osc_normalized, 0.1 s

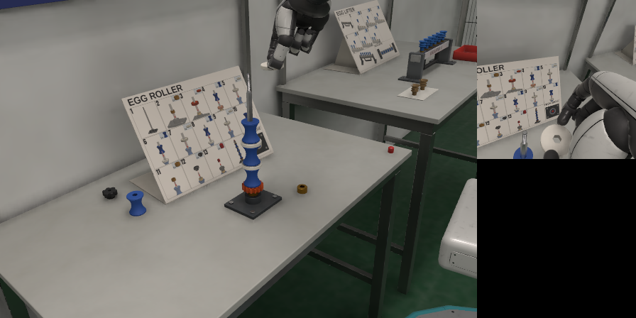R 600 141 364, 30 22 -93, 53 -84 -3, 27, tips 23 32 156, 24 97 156, 9 64 89, -14 61 79, -31 59 72. Base. Camera 99 982 617, 52 -73 -44, -83 -56 -5

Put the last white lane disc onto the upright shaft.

[0.011, 0.007, 0.000, 0.000, 0.000, 0.000, 0.82, 0.000, 0.000, 0.000, 0.000, 0.000, 0.000, 0.000, 0.000, 0.000, 0.000, 0.000, 0.000, 0.000, 0.000, 0.000, 0.000, 0.000, 0.000]
